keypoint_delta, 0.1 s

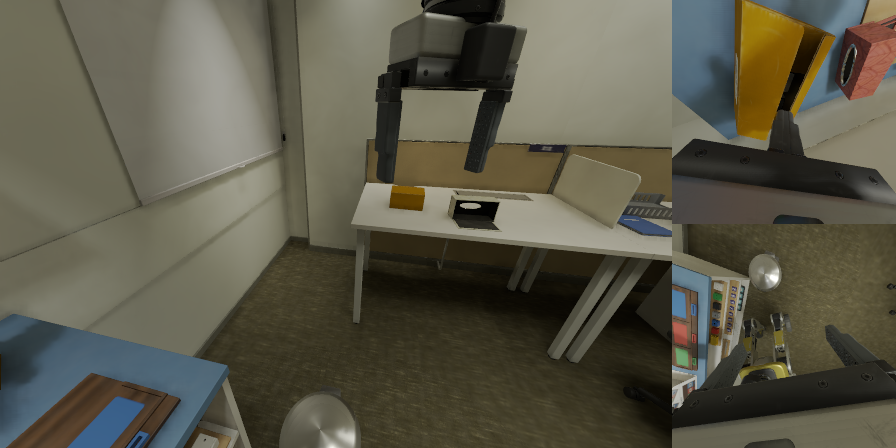R 108 59 263, 0 100 0, 94 0 34, 110. L -661 318 217, -47 87 -17, -51 -42 -75, 0. Base. Head -20 27. Camera 488, 0 45 89, 100 0 0

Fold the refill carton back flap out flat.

R500500500 L487514495500500500500500500 B500500500
